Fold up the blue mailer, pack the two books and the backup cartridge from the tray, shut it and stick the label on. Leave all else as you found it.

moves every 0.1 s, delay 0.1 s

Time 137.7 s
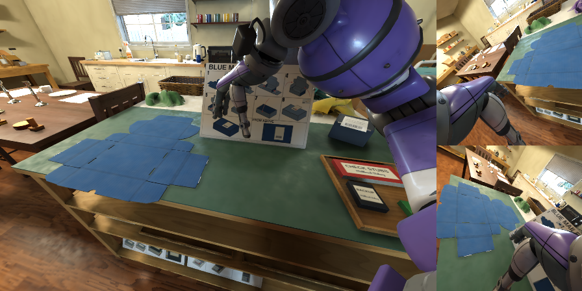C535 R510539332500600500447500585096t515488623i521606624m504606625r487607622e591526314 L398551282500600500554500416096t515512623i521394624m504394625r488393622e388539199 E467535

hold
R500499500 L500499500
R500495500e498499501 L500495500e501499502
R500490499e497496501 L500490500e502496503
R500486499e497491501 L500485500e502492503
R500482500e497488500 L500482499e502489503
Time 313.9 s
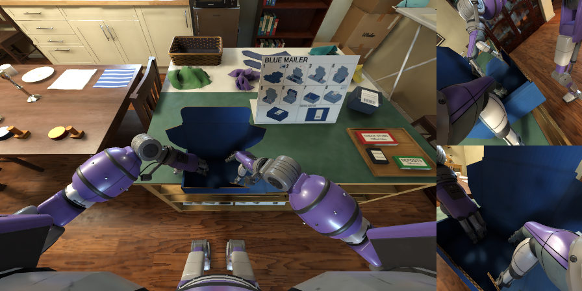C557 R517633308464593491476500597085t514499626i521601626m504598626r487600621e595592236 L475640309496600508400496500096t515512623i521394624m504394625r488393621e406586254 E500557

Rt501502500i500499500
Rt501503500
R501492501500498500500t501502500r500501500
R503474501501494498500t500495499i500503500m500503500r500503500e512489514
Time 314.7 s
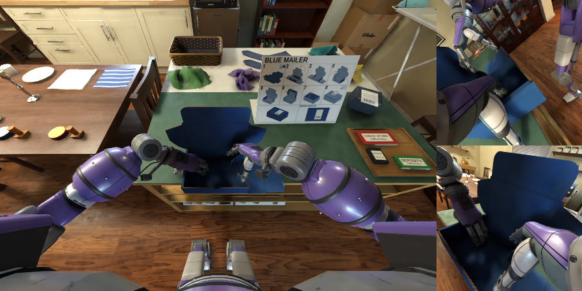C557 R522620308470595488458499591096t515489623i521605624m504606625r487606621e605584244 L475640309496600508400496500096t515512623i521394624m504394625r488393621e406586254 E500557

R521499502502481496500r500501500
R521502501503481497500
R521502501503481497500
R521502501503481497500
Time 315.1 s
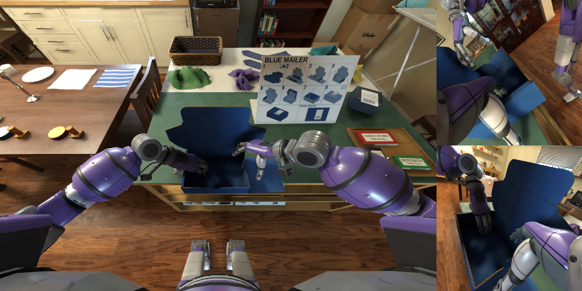C557 R531620308479597485434498576096t515488622i521606624m504606625r487607621e613573248 L475640309496600508400496500096t515512623i521394624m504394625r488393621e406586254 E500557

R521502502503481497500
R522504501503481497500
R526507498506483499500
R532511494510486503500 Lm497495500
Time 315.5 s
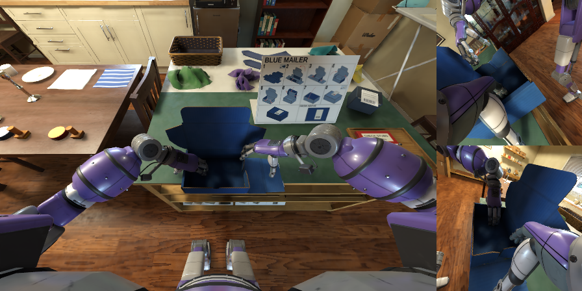C557 R541621307487598486417497555096t515488622i521606624m504606625r487607621e618566248 L475640309496600508400496500096t515512623i521394624m504393625r488393621e406586253 E500557

R535515491513490506500
R536519489514494509500
R535522489514497510500e507490467
R534528490514499510500e498509463
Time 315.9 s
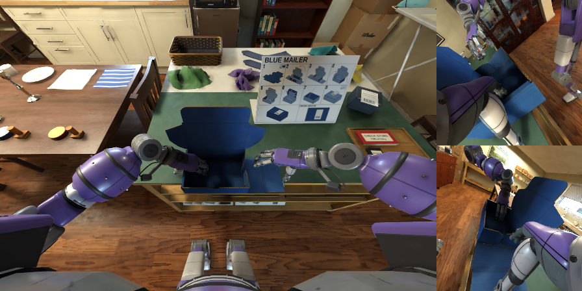C557 R555629303476597504413477544096t515488622i521606624m504606625r487607621e623557236 L475641309496600508400496500096t515512623i521394624m504393625r488393621e406586254 E500557

R523531491512500508500e490523469
R505532495e487527484
R489522499502500501500e489521497 Lm498495501
R482504502e496507504
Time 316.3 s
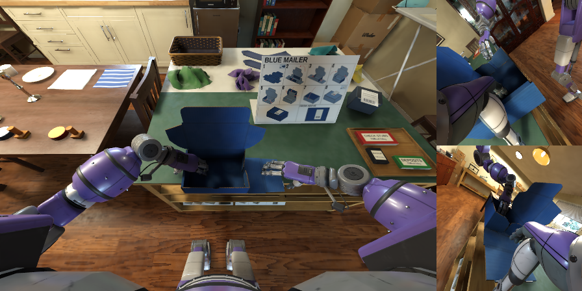C557 R558640301469594515415466541096t515488622i521606624m504606625r487607621e619566228 L475640309496600508400496500096t515512623i521394624m503394625r488393621e405586254 E500557

R483488501500500501500e503494504
R487475500501499502500t502503501 Lm498495501
R487469499501499504500t504507503
R484468500501500505500t505509503
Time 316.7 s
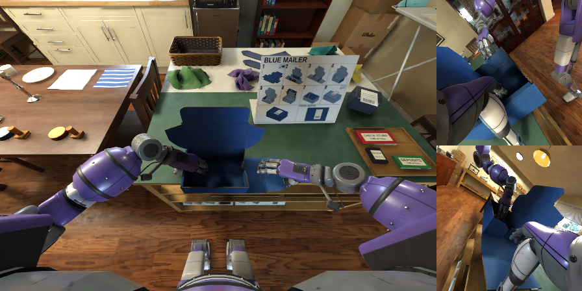C557 R554632301468593516415464539096t512481620i521606624m504606625r487607621e621561230 L475641310496600508400496500096t515512623i521394624m503395625r488393621e405586254 E500557

R479471499502500507500t505510504
R475476499503500509500t506514505 Lm499494501
R471481499504500510500t506513504
R468489499503500509500t504510503
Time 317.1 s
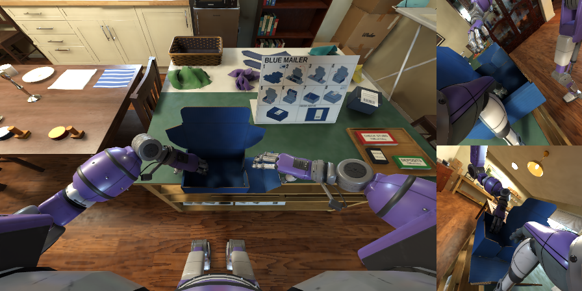C557 R544621301459589520419454538096t516489623i521606624m504606625r487607621e622561228 L475641310496600508400496500096t515512623i521394624m504394626r488393621e406586254 E500557

R467496499503500509500t503506502e488523497
R468504499504500509500e484529495 Lm499494500
R475508499503501507500t502504501e483527493
R487506500501501504500e489516495
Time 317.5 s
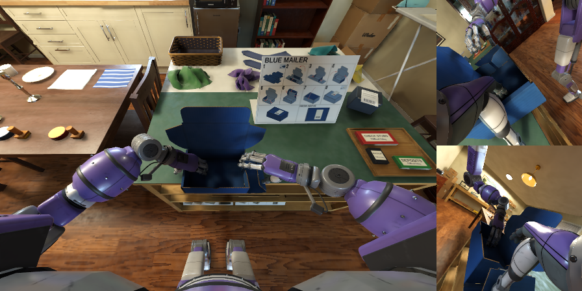C557 R532621300449583524425444535096t517492624i521606624m504606625r487607621e616571227 L475640309496600508400496500096t515512623i521394624m504394625r488393621e405586253 E500557

Rt501502500
hold
Rt500501500
Rt500501500
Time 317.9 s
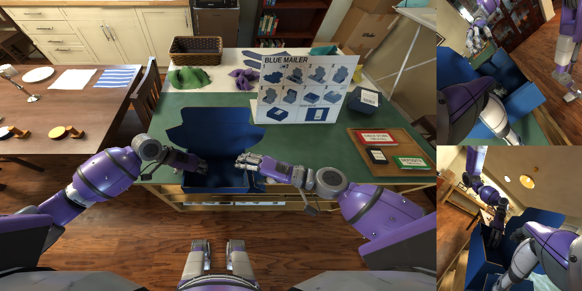C557 R531622300448582524426443535096t517492624i521606624m504606625r487607621e615572226 L475641310496600508400496500096t515512623i521394624m504393625r488393621e406586254 E500557

Rt500501500
Rt500500499
hold
Rt500501500
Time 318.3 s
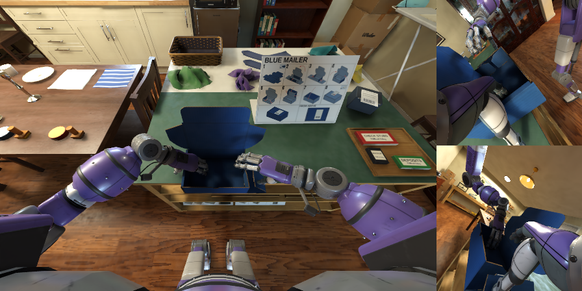C557 R531622300448582524426443536096t516491623i521606624m504606625r487607621e615572226 L475641310496600508400496500096t515512623i521394624m504393625r488393621e406586254 E500557

hold
hold
R520495501503504505500
R540492501505507511500
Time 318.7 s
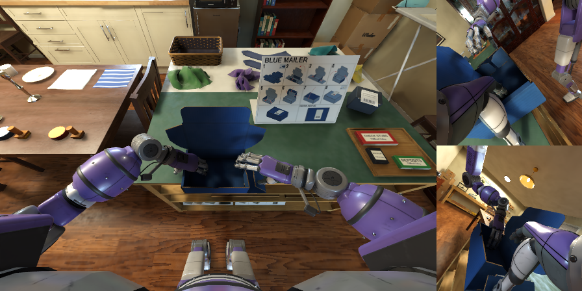C557 R534620300447580527428441536096t516490623i521606624m504606625r487607621e615572223 L475641309496600508400496500096t515512623i521394624m504393625r488393621e406586253 E500557

R549501498507506514500
R545514498509504515500
R532528498509502516500e467532490 Lm499495500
R515536498508501514500t499497500e464535504
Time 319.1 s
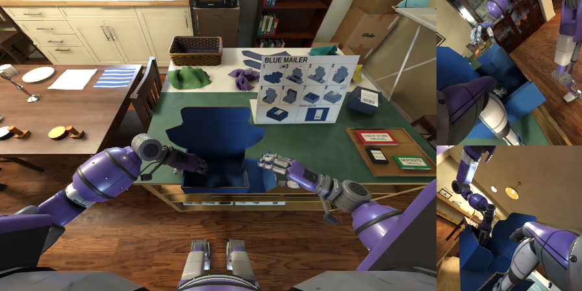C557 R551625300433563539445423532096t516492623i521606624m504606625r487607621e603582211 L475641310496600508400496500096t515512623i521394624m504393625r488393621e406586254 E500557

R497534498506501510500e463533507
R482525498504500506500t499497500
R473512499501499503500t500499500
R472500501500499501500
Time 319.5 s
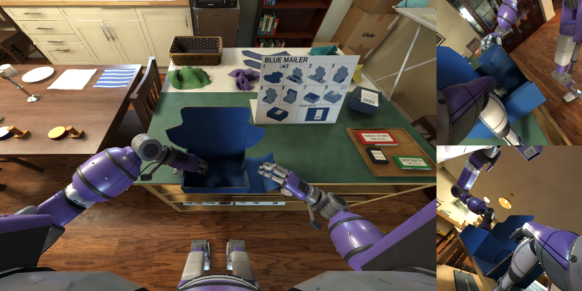C557 R545634299427553543454415527096t515488623i521606624m504606625r487607621e590593213 L475641309496600508400496500096t515512623i521394624m504393625r488393621e406586254 E500557

R480485501500496500500
R487475500500492500500 Lm499495501
R487472501499488500500t504506502
R483473505499485500500e517494522
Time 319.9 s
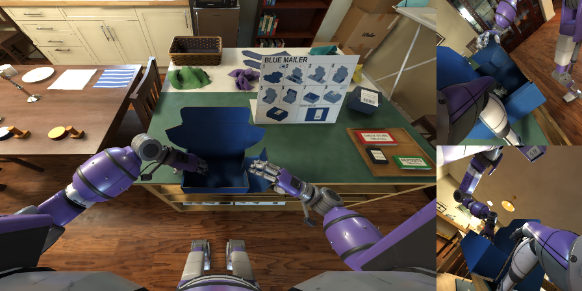C557 R538626298423554535451416522096t513484622i521606624m504606625r487607621e593591214 L475640310496600508400496500096t515512623i521394624m504394625r488393621e405586254 E500557

R480478510499482500500t503506502e514497534
R480484513500481500500e508501541
R482490512500482501500t500506502
R487494509500484504500
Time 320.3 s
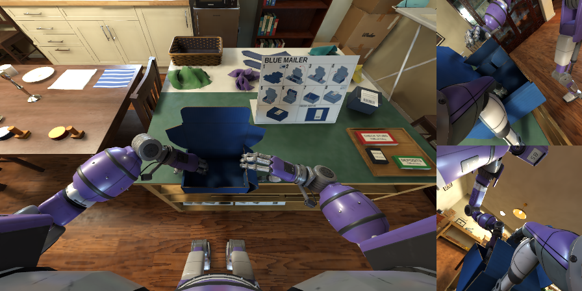C557 R529619302417554513447416509096t517486622i521606624m504606625r487607621e597591229 L475641310496600508400496500096t515512623i521394624m504394625r488393621e406586254 E500557

R495496508501489511500t499506502
R501498507501494515500
R502499504501497511500t498505501
hold
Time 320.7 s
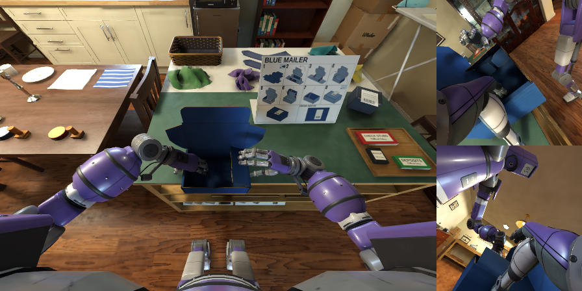C557 R528617304408540504460408502096t517489624i521606624m504606625r487607621e591595238 L475641310496600508400496500096t515512623i521394624m504394625r488393621e406586254 E500557

Rt497503500
hold
R500501501500500501500
hold
hold
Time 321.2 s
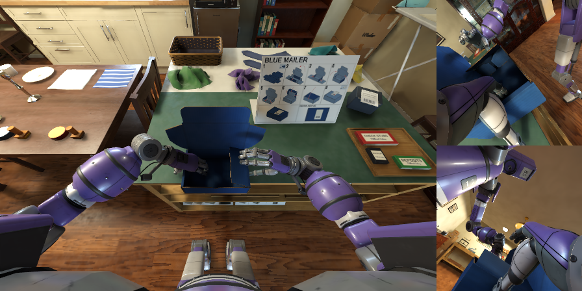C557 R529617304408539504461408501096t515490623i521606624m504606625r487607621e591595239 L475641310496600508400496500096t515512623i521394624m504393625r488393621e406586254 E500557

hold
Rt498503500
hold
hold
hold
Rt500502501
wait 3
Rt500502500
hold
hold
Rt501502500
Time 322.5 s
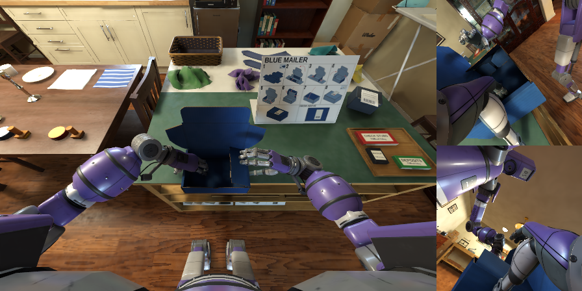C557 R529617304408539504461408501096t515491623i521606624m504606625r487607621e591595238 L475641310496600508400496500096t515512623i521394624m504394625r488393621e406586254 E500557

hold
Rt501502501
hold
hold
hold
hold
Rt501501500
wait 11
Lm498495501
hold
hold
hold
hold
hold
hold
hold
hold
Lm499494500
hold
hold
hold
hold
hold
hold
hold
Lm499495500
hold
hold
hold
hold
Ri500496501m500492500r500495500
Ri500491502m500486501r500487503 Lm499495501
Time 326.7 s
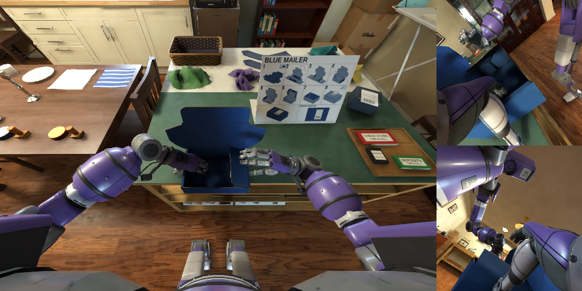C557 R529617304408539504461408501096t515491623i521606624m504606625r487607621e591595239 L475641310496600508400496500096t515512623i521394624m504393625r488393621e406586254 E500557

Ri501486503m499486501r498486503
Ri502486502m499489501r498486502
Ri501486502m500490501r499486501
Ri500486501m500491501r500486500 Lm499495501
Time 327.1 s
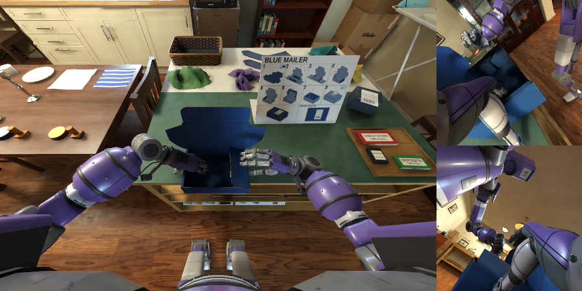C557 R529617304408539504461408501084t515491623i522590627m503590626r485590624e591595239 L475641310496600508400496500096t515512623i521394624m504393625r488393621e406586254 E500557

Ri499486500m500491501r501486499
Ri499486499m500490500r501486498
Ri499486498m500490500r501487498
Ri499488498m501490499r501489498
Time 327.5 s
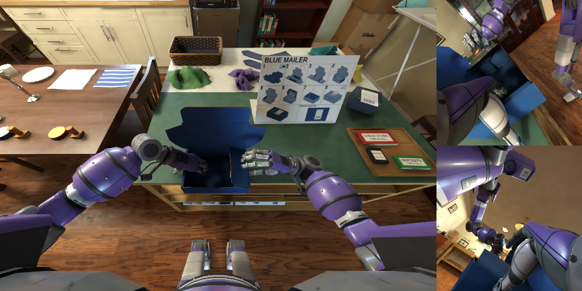C557 R529617304408539504461408501070t515491623i522573627m503578627r487573623e591595239 L475641310496600508400496500096t515512623i521394624m504394625r488393621e406586254 E500557

Ri500491498m501490499r501492499
Ri500496499m501490499
Rm500492499
hold
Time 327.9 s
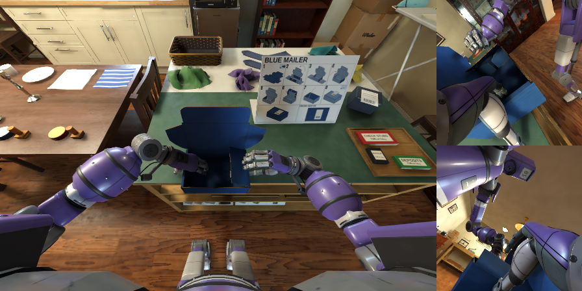C557 R529617304408539504461408501058t515491623i521562625m504566626r488563622e591595239 L475641310496600508400496500096t515512623i521394624m504394625r488393621e406586254 E500557

hold
hold
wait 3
R495502501499500492500
R490503502499500484500
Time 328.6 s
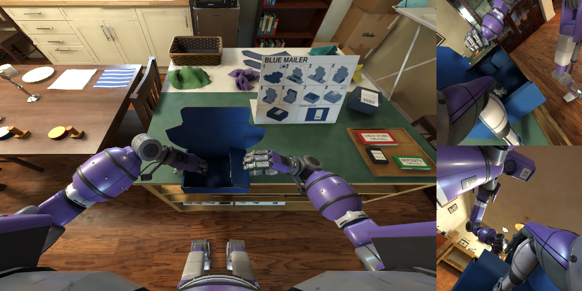C557 R528617304408540504460408501057t515491623i521562625m504563625r488563622e592594238 L475641310496600508400496500096t515512623i521394624m504394625r488393621e406586254 E500557

R488503502499500480500t501501500
R489504501499501481500t501501500
R489505501499501480500e518487504
R490506501499500480500e517486508
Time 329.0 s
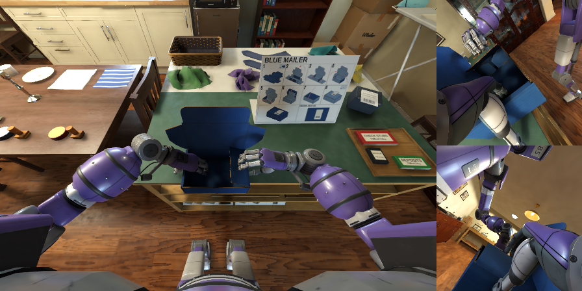C557 R525619304424565503435424503057t516491623i521562625m504563625r488563622e599589239 L475640310496600508400496500096t515512623i521394624m504394625r488393621e406586254 E500557

R491506501500500481500e513487511
R491506501500500481500
R491507501499500482500
R492507501499500483500m500499500
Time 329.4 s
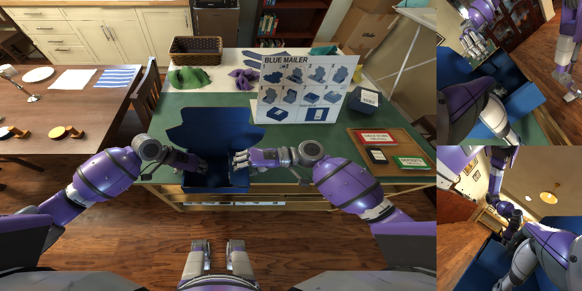C557 R522622304447585502415447503057t516491623i521562625m504562625r488563622e604584244 L475641310496600508400496500096t515512623i521394624m504394625r488393621e406586254 E500557

R495505501499500489500
R498502501500500496500 Lm499494500
R499501500
Rm500501501
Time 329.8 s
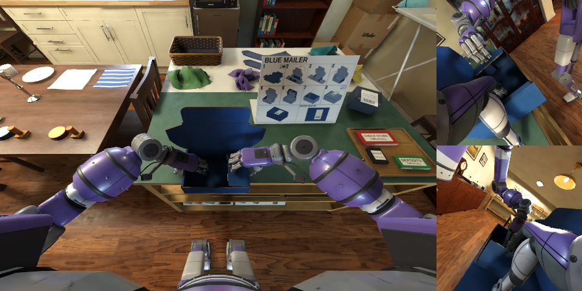C557 R521624304459591502409459504057t516490623i521562625m504561625r488563622e605582247 L475641310496600508400496500096t515512623i521394624m504394625r488393621e406586254 E500557

Rm500502501
hold
Rm501503500
hold
Rm500501499
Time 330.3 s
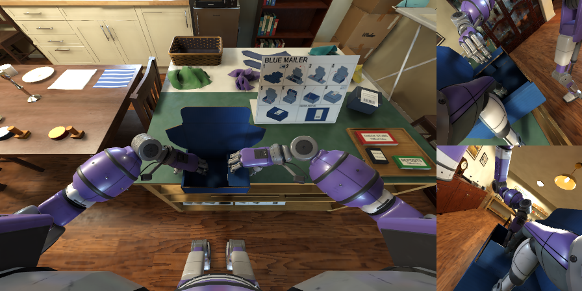C557 R521624304459591502409459504058t516490623i521562625m505564626r488563622e605582247 L475641310496600508400496500096t515512623i521394624m504393625r488393621e406586254 E500557

Rm499498499
Rm499496499
Rm499495499
R500502501499500499500t499506502i500497500m500497500r500495500
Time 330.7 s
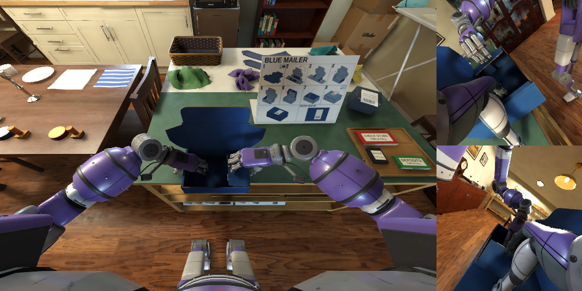C557 R521624304459591502409459504057t516490623i521562625m504562625r488563622e605582247 L475641310496600508400496500096t515512623i521394624m504393625r488393621e406586254 E500557

R499506501499500494500t499507502m500496501
R499509501499500490500i500496501r500495500
R499509501500500489500t500504501i500496500m500495500r500495500 Lm499495500
R499509501500500489500i500495500m500494500r500495500
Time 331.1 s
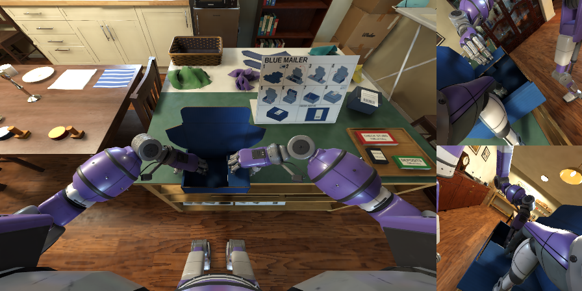C557 R521626304469595501405469504052t515493624i521559626m504559626r488557622e605582250 L475641310496600508400496500096t515512623i521394624m504393625r488393621e406586254 E500557

R500509501499500489500i500494499m500499499r500495500 Lm499495501
R502509501499500490500i500495500r500496500 Lm499496501
R503509500500500492500i500495500
R503508500500500493500t500509501i500497498m501496499r500498499
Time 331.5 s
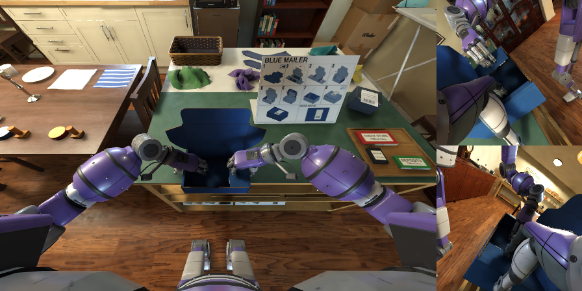C557 R521630304484599501401484504046t515495624i521553626m503557625r487552622e604582253 L475641310496600508400496500096t515513623i521394624m504393625r488393621e406586254 E500557

R503508501499500494500i499498498r500498499
R504508501499500495500m500495499
R504507501500500497500t500504501
R504507500500500498500i500499500m500498500
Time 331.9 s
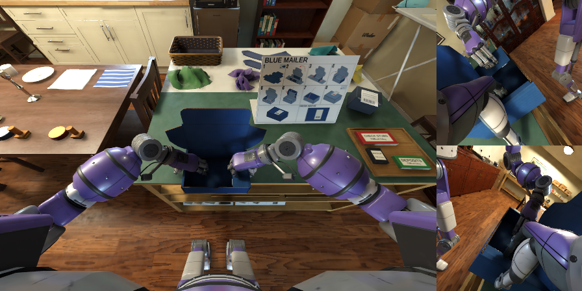C557 R523633304492600500400492504036t515502625i520552624m504553624r487551621e603582254 L475641310496600508400496500096t515513623i521394624m504393625r488393621e406586254 E500557

R504508501500500498500 Lm499496501
R504509501500500498500
R504509501i500499500
R504508500
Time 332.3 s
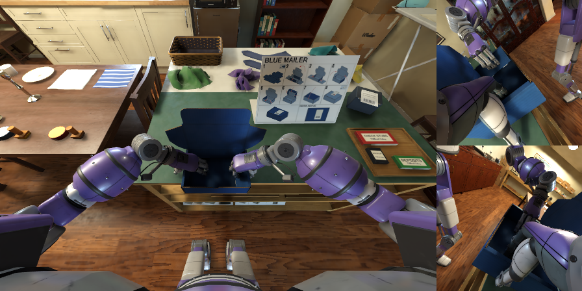C557 R524636304494600501400494504033t515504626i521551624m504552624r487550621e603583254 L475641310496600508400496500096t515513623i521394624m504393625r488393621e406586254 E500557

R504508500
R504507501t500502500i500499499
R504505501499500501500t500503500i500498499
R505503501499500502500t500504500i500497499m500499500 Lm499497501
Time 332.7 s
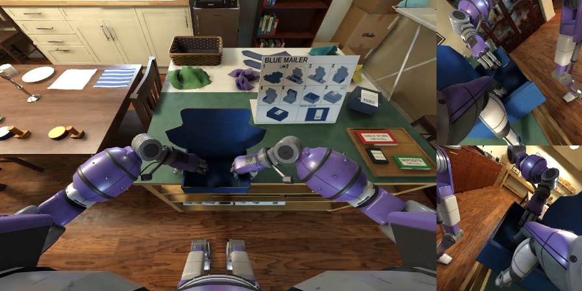C557 R525638304494600501400494504032t515505626i521551624m504552624r487551621e603583253 L475641310496600508400496500096t515513623i521394624m504393625r488393621e406586254 E500557

R506503501500500503500t500504500m500498499
R506502501500500504500t500505500i500496499 Lm499498502
R505500501500501505500t500506500i500495498m500497499r501498499 Lm500501502
R505500501500501505500t500519497i499488497m500491499
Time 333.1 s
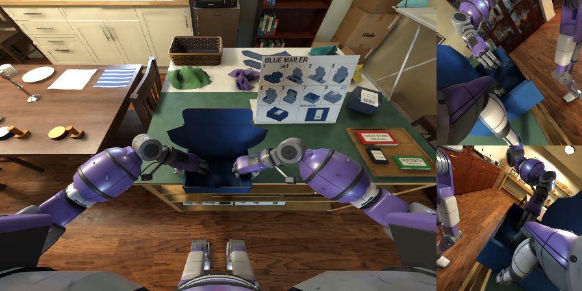C557 R527638304489599500401489504026t516510626i521550624m504551624r487551621e604582251 L475641310496600508400496500096t515513623i521394624m503388625r488393621e406586254 E500557

R505499500500500505500t501519497i499488497m500491499 Lm500505502
R505499500500500504500t501519496i499487495m501491497 Lm500507502
R504500501500500504500t501519496i498486494m502490495r500498499 Lm501508502
R504499501500500504500t501520497m502490495 Lm501510503
